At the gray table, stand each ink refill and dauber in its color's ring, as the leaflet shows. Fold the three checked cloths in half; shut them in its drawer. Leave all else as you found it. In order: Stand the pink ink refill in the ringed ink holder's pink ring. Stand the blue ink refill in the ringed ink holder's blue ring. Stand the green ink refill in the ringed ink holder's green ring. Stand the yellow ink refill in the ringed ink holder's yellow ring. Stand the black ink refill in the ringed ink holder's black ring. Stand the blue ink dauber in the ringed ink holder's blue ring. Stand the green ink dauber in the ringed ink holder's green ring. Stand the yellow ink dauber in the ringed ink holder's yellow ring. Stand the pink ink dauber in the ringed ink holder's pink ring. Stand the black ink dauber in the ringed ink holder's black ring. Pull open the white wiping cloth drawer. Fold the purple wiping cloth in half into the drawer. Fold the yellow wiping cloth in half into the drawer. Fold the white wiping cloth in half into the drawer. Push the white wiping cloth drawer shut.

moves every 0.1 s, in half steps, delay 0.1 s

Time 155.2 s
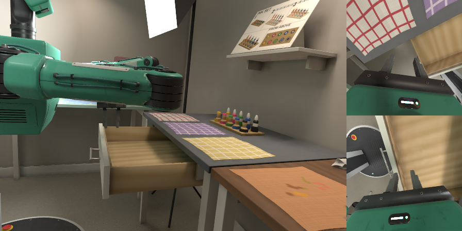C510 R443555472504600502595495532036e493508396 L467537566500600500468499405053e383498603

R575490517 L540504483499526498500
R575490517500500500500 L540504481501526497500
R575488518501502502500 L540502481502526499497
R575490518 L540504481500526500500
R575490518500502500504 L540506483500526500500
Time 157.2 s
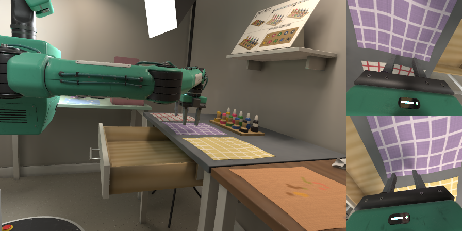C510 R526551494499600500596501529046e492504406 L515550548500600499406499466047e425501575

R552520523 L537524484501508497500
R536514516 L525516488499506498500
R523508510 L517508494
R510502505501502497500 L507502497502502499500
hold
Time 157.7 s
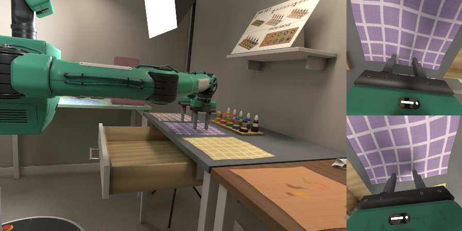C510 R537555499499600500596501529046e490506418 L523555545500600500404500471047e433504566

hold
hold
L497498499
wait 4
R498496501
L496498500
hold
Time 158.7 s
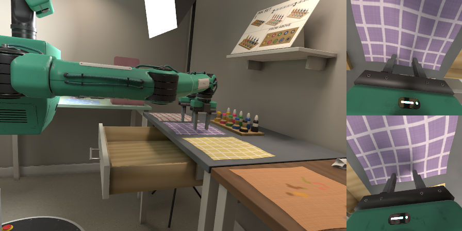C510 R537555499500600501596500528046e490506418 L523555545500600500404500472047e433504566

hold
hold
R497504499 L499502498
R499508498 L499506498
R500512496 L497512499
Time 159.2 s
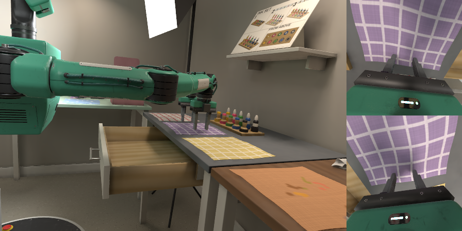C510 R537556499500600501596500528046e490506419 L523556545500600500404500471047e433504566

R500512496498498501500 L497512497
R500512496 L497510499
R499508498 L497506499499500498500
hold
hold
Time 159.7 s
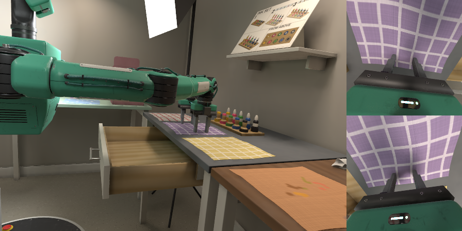C510 R537559499500600500596500529046e489508419 L523559545500600500404500471047e432506566

hold
R499500498 L499500498
R499502498 L497502499
R497504499 L497504499
R497506499500500500497 L497504499500500500497
L497506499
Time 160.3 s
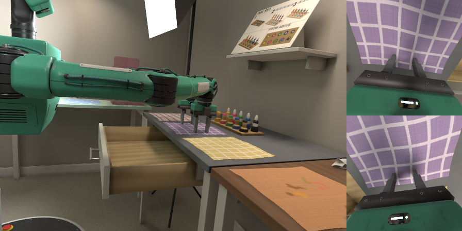C510 R537559499500600500596500529046e489508419 L523559545501600500404501471047e432507567

hold
hold
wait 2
R497506497 L499506498500500500503
hold
hold
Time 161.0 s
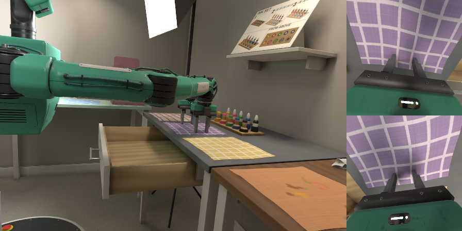C510 R537559499500600500596500529044e489508419 L523559545500600500404500472047e432507566

L497506499500500500497
hold
hold
R497506499500500500495 L499506498500500500494
hold
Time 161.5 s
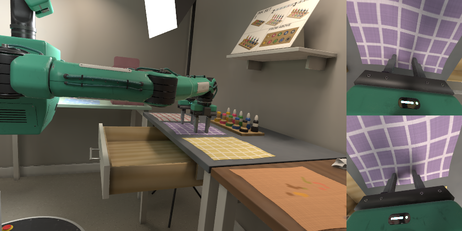C510 R537559499500600500596500529044e489508419 L523559545500600500404500472039e432507566

hold
L500504500
R497506499501500502494 L500506500500500500495
hold
R497506499500500500495 L497504499500500500494
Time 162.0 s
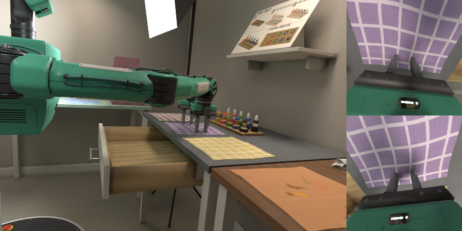C510 R537559499500600500596500529034e489508419 L523559545500600500404500472035e433507566

hold
R497506497498500501494 L497506499498500501495
hold
R499504498501500502495 L499506498500500500494
hold
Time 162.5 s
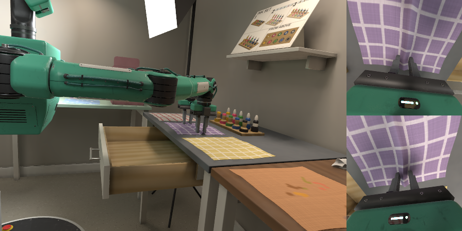C510 R537559499500600500596500529019e489508419 L523559545500600500404500472019e433507566

R499506498500502500494 L497504499500500500495
hold
R497506497500500500496 L498506501500498500495
hold
R499506498501500502497 L498506501500500500497
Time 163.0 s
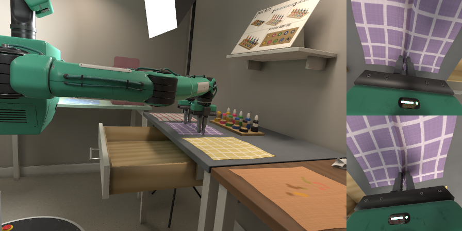C510 R537559499501600500596499529010e489508419 L523559545500600500404500471010e432507566

hold
R499506498500500500495 L498506501500500500495
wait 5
R499504498
hold
hold
R499498498 L499498498
R497488499 L499490498
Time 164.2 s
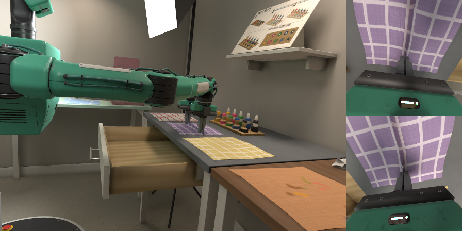C510 R537559499500600500596500529002e489509419 L523559545501600500404501471002e432507567

R497474499 L499476498
R497462499 L497462497
R497458499 L495458498
R497458499 L497458499
R497460499 L499458498
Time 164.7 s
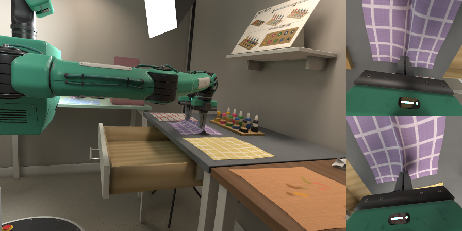C510 R537553499500600500596500529002e489505419 L523553545501600500404501471002e432504567

R497460499 L499458498
R497456497 L497458499
R495456498 L495458498
R492460497 L492458497
R490460495 L490460497e502476495
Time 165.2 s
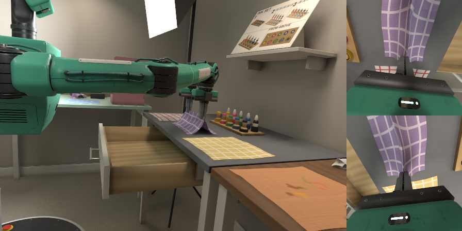C510 R537542499500600500596500529002e489500420 L523542545500600500404500471002e433499566

R487460494e498476501 L486460497
R485462493 L485460493
R486464492 L485466493
R486472492 L485472495501500502500
R490478495 L488478496
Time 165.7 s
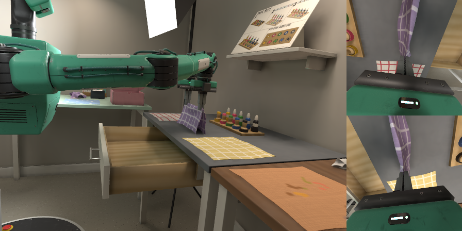C510 R534532498500600500596500529002e489494418 L520532544501600500404501472002e431493567

R490484497498500501500 L492484497
L495492498
hold
hold
hold
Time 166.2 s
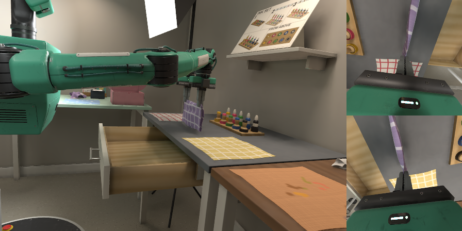C510 R533529497500600499596500529002e489493418 L518529543500600500404500471002e431492567

hold
hold
hold
hold
hold
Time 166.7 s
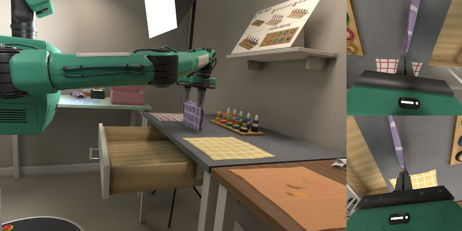C510 R533529497500600499596500529002e489493418 L518529543500600500404500471002e431492567

hold
hold
hold
hold
hold
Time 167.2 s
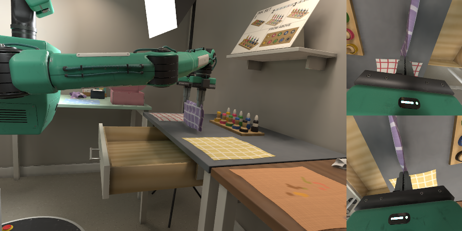C510 R533529497500600499596500529002e489493418 L518529543500600500404500471002e431492567

hold
hold
R488498496 L486498497
R475496497 L473498497
R460496496 L458496497
